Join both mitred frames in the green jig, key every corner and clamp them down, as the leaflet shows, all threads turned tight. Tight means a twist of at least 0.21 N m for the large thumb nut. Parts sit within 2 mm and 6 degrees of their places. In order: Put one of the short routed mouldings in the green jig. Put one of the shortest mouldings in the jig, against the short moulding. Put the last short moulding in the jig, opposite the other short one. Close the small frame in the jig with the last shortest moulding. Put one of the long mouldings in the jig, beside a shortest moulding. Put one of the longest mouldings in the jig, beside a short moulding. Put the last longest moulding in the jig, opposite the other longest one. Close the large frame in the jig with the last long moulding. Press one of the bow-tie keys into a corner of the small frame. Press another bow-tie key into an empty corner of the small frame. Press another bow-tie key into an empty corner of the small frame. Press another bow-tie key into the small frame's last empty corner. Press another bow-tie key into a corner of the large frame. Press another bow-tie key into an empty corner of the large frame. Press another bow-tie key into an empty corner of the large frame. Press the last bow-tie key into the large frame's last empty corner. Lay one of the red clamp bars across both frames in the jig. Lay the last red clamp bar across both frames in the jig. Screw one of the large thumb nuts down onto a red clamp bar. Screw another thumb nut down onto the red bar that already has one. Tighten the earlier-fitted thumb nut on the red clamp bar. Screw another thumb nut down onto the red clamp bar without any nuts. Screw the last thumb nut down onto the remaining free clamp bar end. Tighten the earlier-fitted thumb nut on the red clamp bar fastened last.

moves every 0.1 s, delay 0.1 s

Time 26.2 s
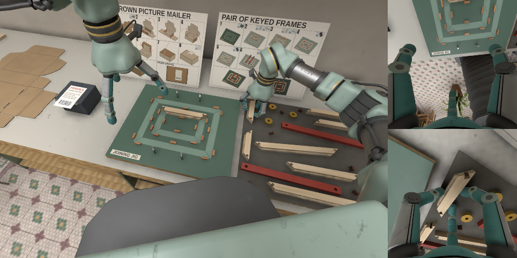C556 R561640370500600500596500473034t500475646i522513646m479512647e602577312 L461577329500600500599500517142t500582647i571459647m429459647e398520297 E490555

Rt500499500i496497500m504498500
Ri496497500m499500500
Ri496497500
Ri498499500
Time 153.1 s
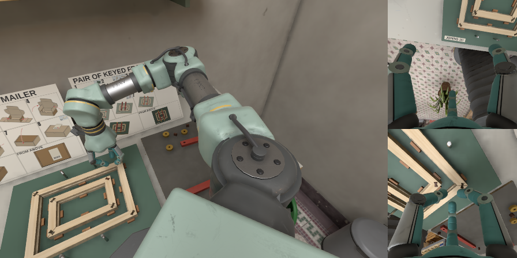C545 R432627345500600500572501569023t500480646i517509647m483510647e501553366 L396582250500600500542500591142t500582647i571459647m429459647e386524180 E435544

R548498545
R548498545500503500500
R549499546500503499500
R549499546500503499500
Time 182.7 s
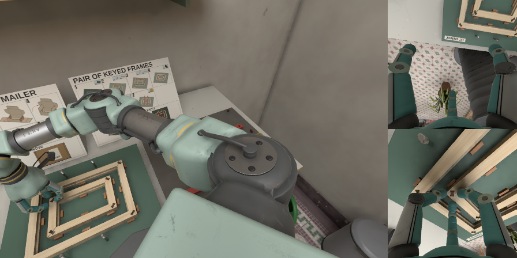C545 R386638310502600502570500428024t500479646i517510646m484509646e450567334 L396582250500600500542500591142t500582647i571459647m429459647e387524180 E435544

hold
R501498499
R501495500
R502489502
R504486508500500501500m501500500
R506487515499500502500
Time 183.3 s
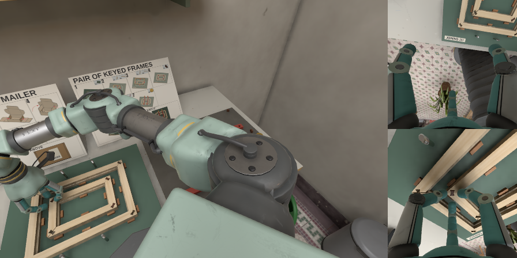C545 R386637311502600502570500428024t500480646i517510646m483510647e451565335 L396582250500600500542500591142t500582647i571459647m429459647e387524180 E435544

R506493518498500502500
R505499514
R504504507
R502507502
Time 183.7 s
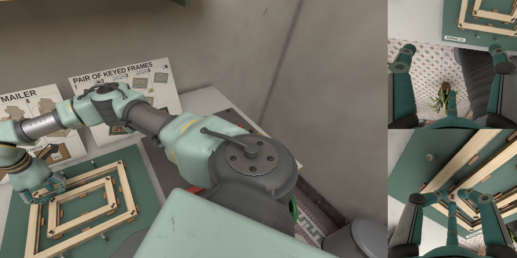C545 R387635316500600500570500428023t500480646i517510646m484510647e454565339 L396582250500600500542500591142t500582647i571459647m429459647e387524180 E435544

R501507500
R501506499
R501504499
hold
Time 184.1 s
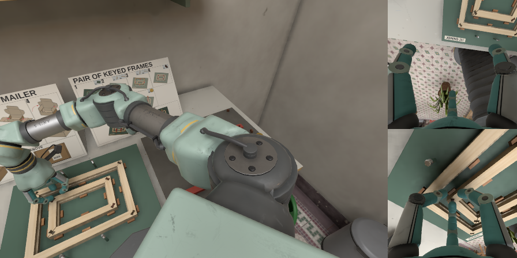C545 R387637317500600500570500428023t500480646i517510646m484510647e454567338 L396582250500600500542500591142t500582647i571459647m429459647e387524180 E435544

Rm499500500
hold
hold
R504488501500499500500
R508476504500498500500
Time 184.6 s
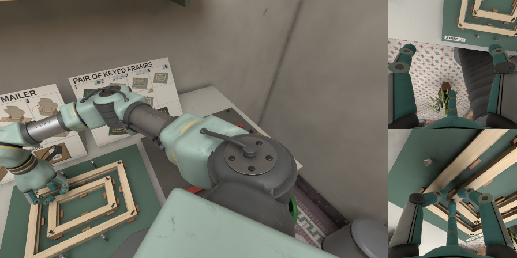C545 R387637316500600500570500428023t500480646i517510646m483509646e454566339 L396582250500600500542500591142t500582647i571459647m429459647e387524180 E435544

R520468514500496500500
R534470524501493500500
R547479534501490500500
R554487538501488500500
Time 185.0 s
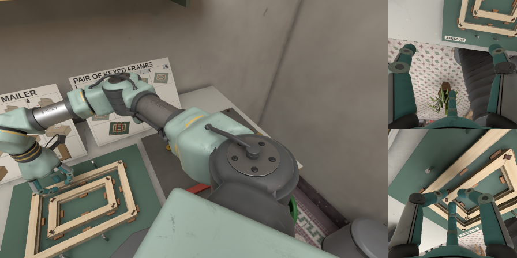C545 R397628323499600501575501434024t500480646i517510646m483509646e463560348 L396582250500600500542500591142t500582647i571459647m429459647e387524180 E435544

R557495541501487499500
R557497541501487499500
R557499541502487499500
R557499540502487499500
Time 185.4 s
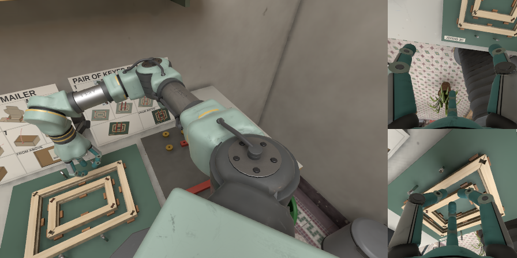C545 R415627337500600502584501446024t500480646i517510646m483509646e481557360 L396582250500600500542500591142t500582647i571459647m429459647e386524180 E435544

R557499540502487499500
R557498540501487499500
R557499541501487499500
R557499541501487499500
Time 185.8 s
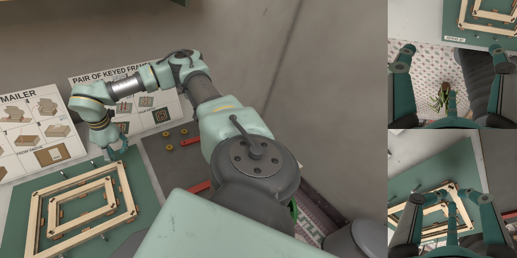C545 R435627352500600504591502460024t500480646i517510646m483509646e502555366 L396582250500600500542500591142t500582647i571459647m429459647e386524180 E435544

R557499541501487498500
R557499540502487498500
R556498540502487499500
R557498540502487499500
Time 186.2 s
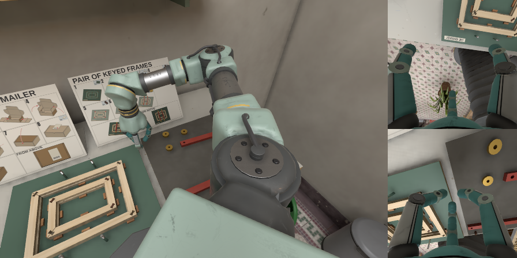C545 R454627366501600505597501474024t500480646i517510646m483509646e522553368 L396582250500600500542500591142t500582647i571459647m429459647e386524180 E435544

R557498540501487499500
R557499540501487499500
R556499540502487499500
R557499540502487498500
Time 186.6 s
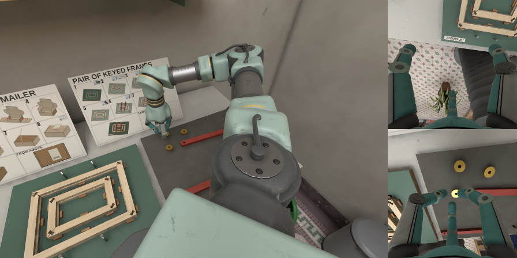C545 R473627380500600507599500489024t500480646i517510646m483509646e541552365 L396582250500600500542500591142t500582647i571459647m429459647e386524180 E435544

R557498541502487498500
R557498541502487498500
R557498541502487499500
R557499540501486498500
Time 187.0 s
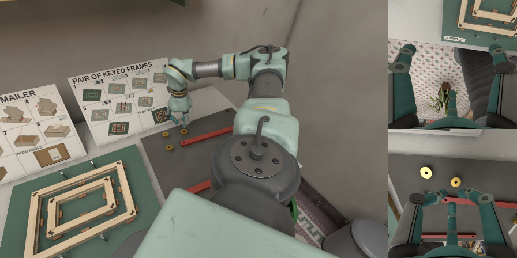C545 R492627395501600509600498505024t500480646i517510646m483509646e554552361 L396582250500600500542500591142t500582647i571459647m429459647e386524180 E435544

R557499540501486498500
R556498540502487498500e517500491
R556498541502487499500e514501492
R557498540502487499500e510502494
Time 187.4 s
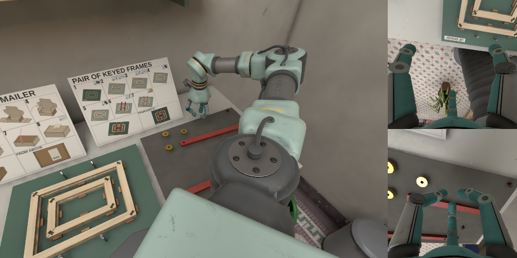C545 R511627409502599510598496520024t500480646i517510646m483509646e561551357 L395582250500600500542500591142t500582647i571459647m429459647e386524180 E435544

R557498540502487498500e504502497
R557499540502487498500e500502500
R554500539502487498500
R552503537502487498500
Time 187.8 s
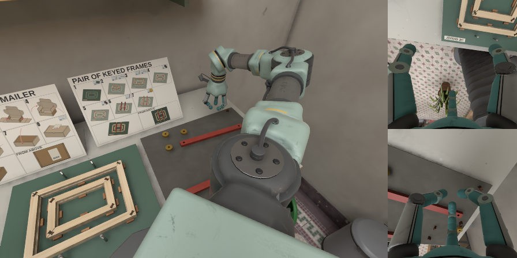C545 R530628423501599512594495535024t500480646i517510646m483509646e563552356 L395582250500600500542500591142t500582647i571459647m429459647e386524180 E435544

R546509532501489498500
R539515527501491498500
R527518518501494499500
R516518511502496499500
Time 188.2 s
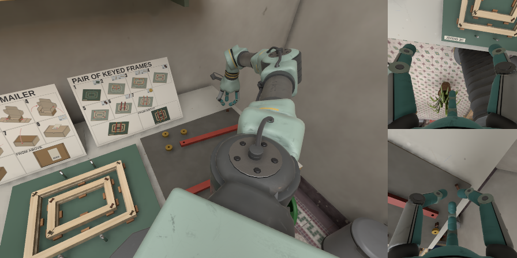C545 R544633433502599512589493545024t500480646i517510646m483509646e556553360 L395582250500600500542500591142t500582647i571459647m429459647e386524180 E435544

R508513504
R503507500
hold
hold
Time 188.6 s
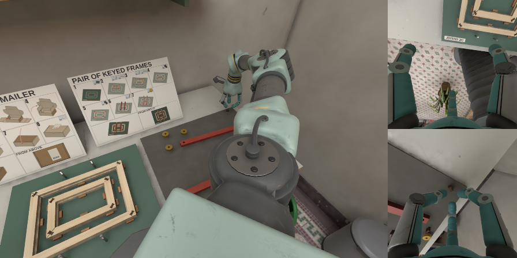C545 R546636435502599513588492547024t500480646i517510646m483509646e554554361 L395582250500600500542500591142t500582647i571459647m429459647e386524179 E435544

R500498498
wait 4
R499497497
hold
R499497497
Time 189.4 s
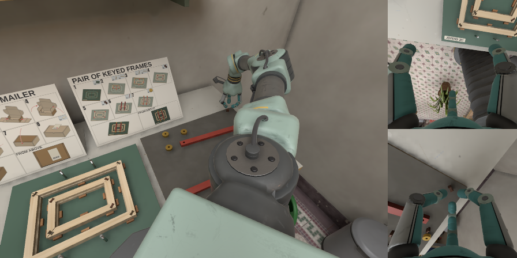C545 R546637435502599514588492547024t500480646i517510646m483509646e554554361 L395582250500600500542500591142t500582647i571459647m429459647e386524180 E435544

hold
hold
hold
R500499498500496499500
R501500498500491499500
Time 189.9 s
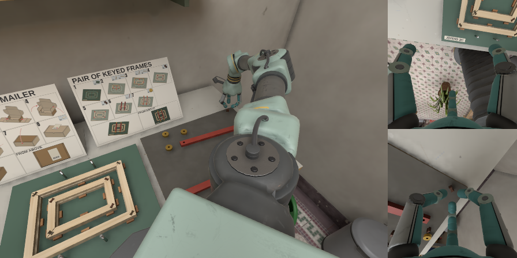C545 R545636435502599514588492547024t500480646i517510646m483509646e554554361 L395582250500600500542500591142t500582647i571459647m429459647e386524180 E435544

R501502498500485498500
R502503498500481497500
R502505499499478497500
R502506499499478497500
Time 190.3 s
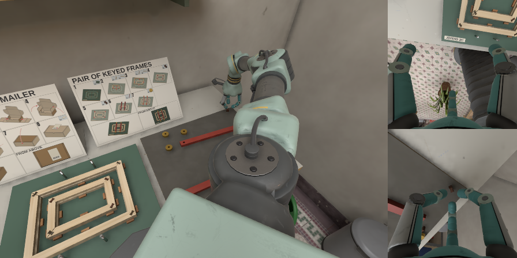C545 R546638435502599514578490561024t500480646i517510646m483509646e553554361 L395582250500600500542500591142t500582647i571459647m429459647e386524180 E435544

R501507499500480497500
R502509498500483497500
R501511498500489498500
R501512498
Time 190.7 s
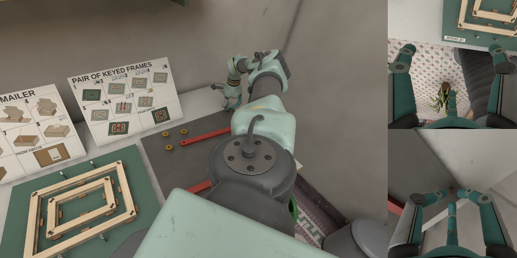C545 R546641435503599514562488578024t500480646i517510646m483509646e550556362 L395582250500600500542500591142t500582647i571459647m429459647e386524180 E435544

R500509498
R500504498
hold
hold
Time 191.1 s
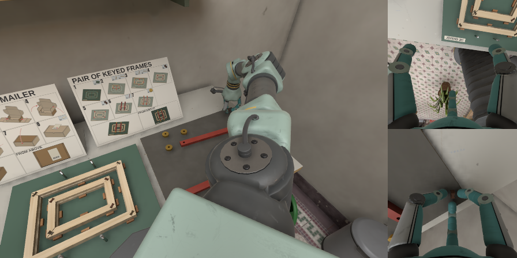C545 R546645435503599513560487579024t500480646i517510646m483509646e548557363 L395582250500600500542500591142t500582647i571459647m429459647e386524179 E435544

R501498498
hold
hold
hold
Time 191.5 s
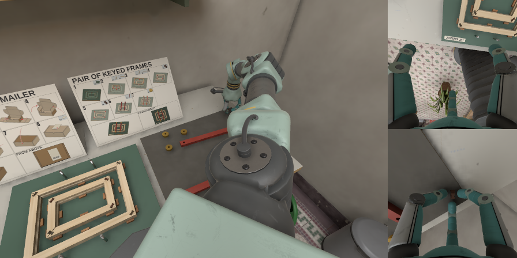C545 R546645435503599513560487579024t500480646i517510646m483509646e548557363 L395582250500600500542500591142t500582647i571459647m429459647e386524180 E435544

Rt500504500i496498500m504498500
hold
Rt500504500i496498500m504498500
Rt500504500i496497500m504498500
Rt500504500i496497500m504498500
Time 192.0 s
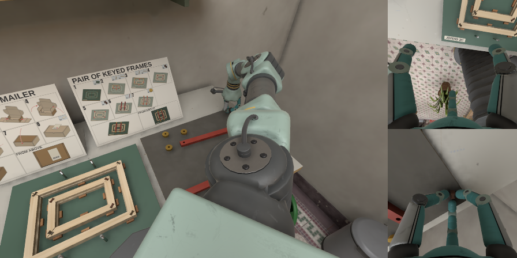C545 R546645435503599513560487579014t500485646i513508647m487507647e548557363 L395582250500600500542500591142t500582647i571459647m429459647e386524180 E435544

Rt500504500i496497500m504498500
Rt500504500i496498500m504498500
Rt500504500i495498500m504497500
Rt500499500i500500499m504497500
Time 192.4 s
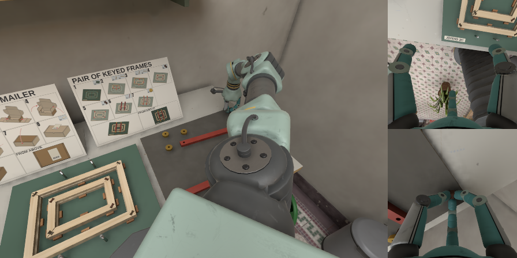C545 R546645435503599513560487579005t500489647i510506647m492505647e548557363 L395582250500600500542500591142t500582647i571459647m429459647e386524180 E435544

Rm505497500
Rt500503499i495496498m503498498
Rt500508497i491494496m505497496
Rt500509497i489494495m507497495
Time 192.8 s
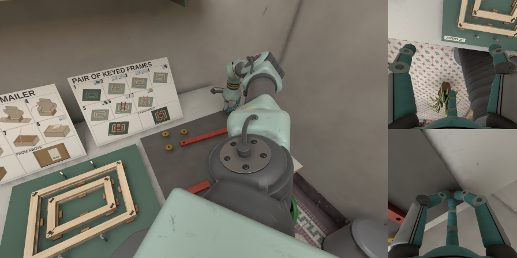C545 R546645435503599513560487579003t500489647i509506647m494503646e548557363 L395582250500600500542500591142t500582647i571459647m429459647e386524180 E435544

Rt500506497i492495495m506497496
Rt500505498i494495496m504498497
hold
R500491497
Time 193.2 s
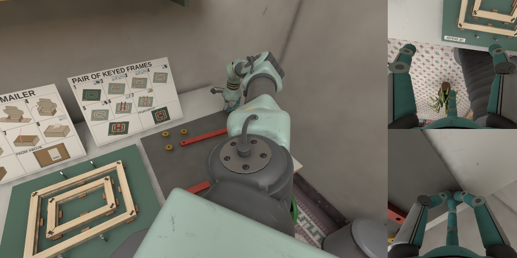C545 R546645435503599513560487579002t500489647i508506647m494503646e548557363 L395582250500600500542500591142t500582647i571459647m429459647e386524180 E435544

R500478497
R498464496
R495453494500500501500
R486453487
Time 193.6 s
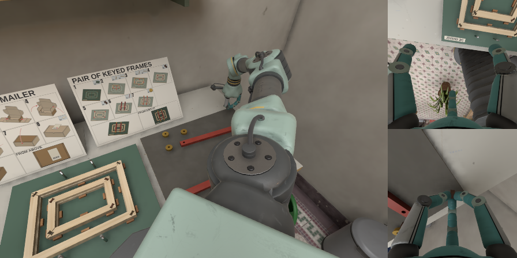C545 R546636435503599513560488579002t500489647i508506647m494503646e555554360 L395582250500600500542500591142t500582647i571459647m429459647e386524179 E435544

R473460478t500506497i493494496
R459472469i492493495m505497497
R450483463t500507497m506497497
R446491459i491492495
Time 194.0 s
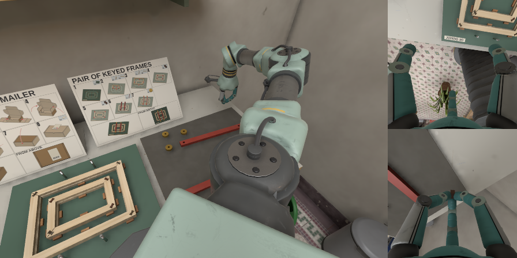C545 R534625426502599514560488579002t500489647i508506647m494503646e563551356 L395582250500600500542500591142t500582647i571459647m429459647e386524180 E435544

R445496457t500507496
R445498457t500505497i494494496m503499498
R444498457
R445499457
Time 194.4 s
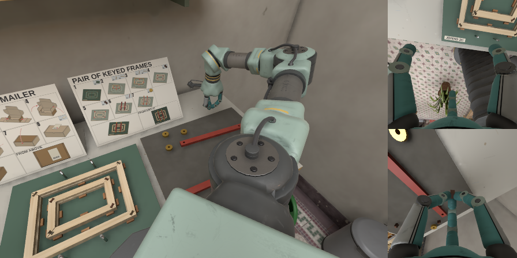C545 R515624412503599514560487579002t500489646i508506647m494503646e563550356 L395582250500600500542500591142t500582647i571459647m429459647e386524180 E435544

R446499458
R452499463
R462498471
R476498480500500500500
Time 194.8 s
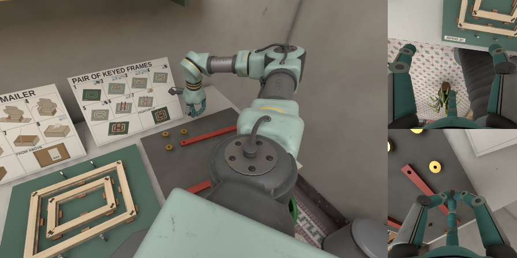C545 R498624400503599514560488579002t500489646i508506647m494503646e558550359 L395582250500600500542500591142t500582647i571459647m429459647e386524180 E435544

R488498489
hold
hold
hold
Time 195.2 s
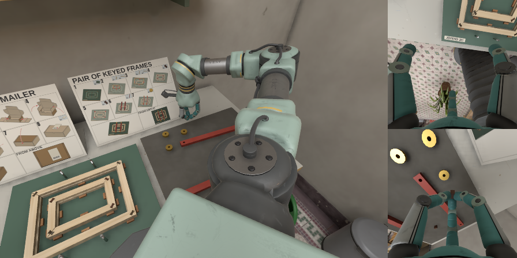C545 R495624397503599514560488579002t500489646i508506647m494503646e556551360 L396582250500600500542500591142t500582647i571459647m429459647e386524180 E435544

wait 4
R501499499
hold
hold
hold
B499500500
R500498499 B496507500
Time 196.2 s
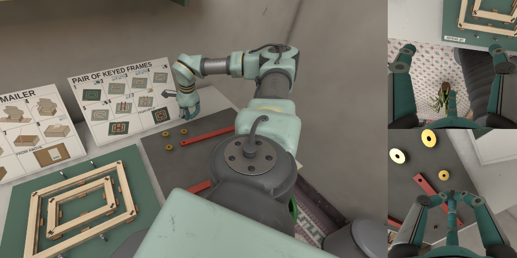C545 R495625398502599514560488579002t500489646i508506647m494503646e556551360 L395582250500600500542500591142t500582647i571459647m429459647e386524180 E435544

B491520500
B486535500
B481546500
B478553501
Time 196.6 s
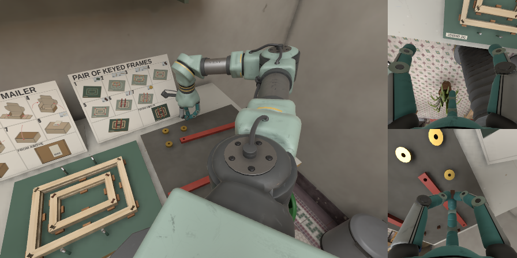C545 R495625396502599513560488579002t500489646i508506647m494503646e556550353 L395582248500600499542501591142t500582647i571459647m429459647e385524172 E435544

B477554501
B478550500
B482541500
B488528500
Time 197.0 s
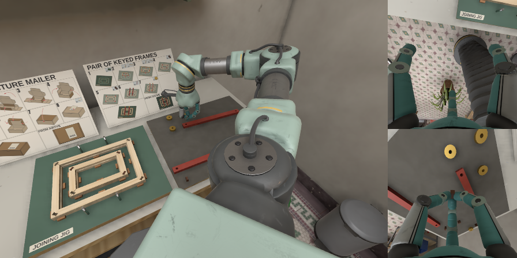C544 R495624399502599514560487579002t500489646i508506647m494503646e556551361 L396582251500600501542499591142t500582647i571459647m429459647e386524181 E435544

B494514500
hold
hold
hold
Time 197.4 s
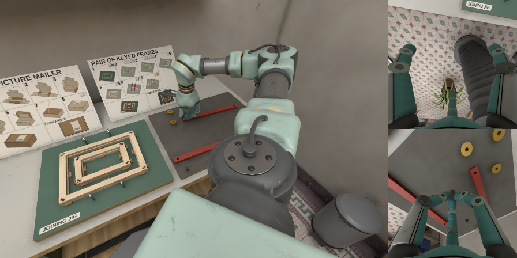C545 R495625399503599514560487579002t500489646i508506647m494503646e555551361 L395582251500600500542500591142t500582647i571459647m429459647e386524182 E435544

hold
hold
hold
hold
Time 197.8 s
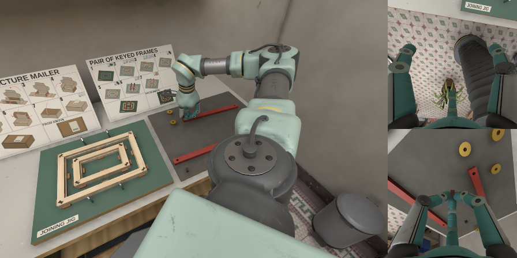C545 R495624397502599514560488579002t500489646i508506647m494503646e556551360 L395582249500600500542500591142t500582647i571459647m429459647e386524179 E435544

hold
hold
hold
R501498498
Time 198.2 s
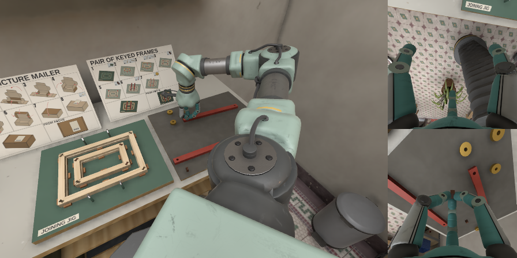C545 R495625398502599514560488579002t500489646i508506647m494503646e556551360 L395582250500600500542500591142t500582647i571459647m429459647e386524180 E435544

hold
R497497495
R488496490
R476495482499501501500
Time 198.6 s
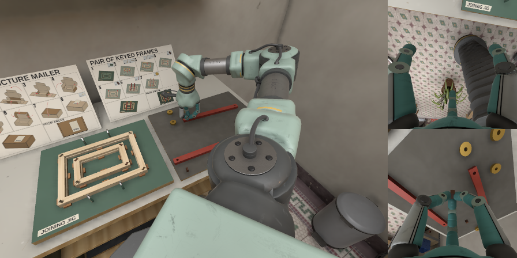C545 R494624397502599514560488579002t500489646i508506647m494503646e555551360 L395582250500600500542500591142t500582647i571459647m429459647e386524180 E435544

R464495472499502501500
R455496465498502501500
R450497460498502501500
R448497459498502501500
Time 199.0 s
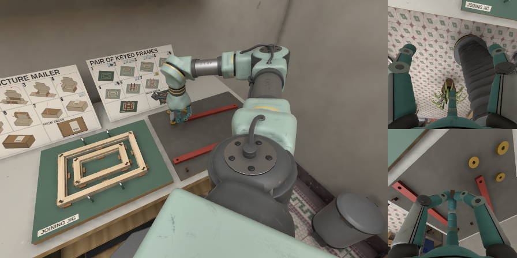C545 R482624388502599512561489578002t500489646i508506647m494503646e546552364 L395582250500600500542500591142t500582647i571459647m429459647e386524180 E435544

R448498458498503501500
R447498459498503502500
R447499459498503502500
R447498459498502502500
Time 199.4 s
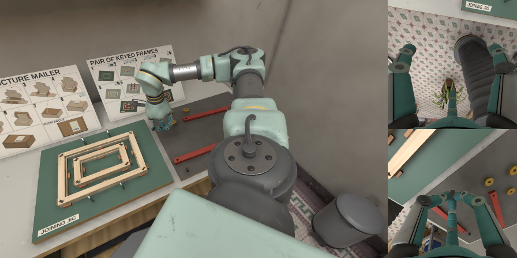C545 R464623375501600510564492577002t500489646i508506647m494503646e532555367 L396582250500600500542500591142t500582647i571459647m429459647e386524180 E435544

R448499458498502501500e443506503
R447498459498502501500e441506500
R447498459498502502500e441505497
R447498459498502502500
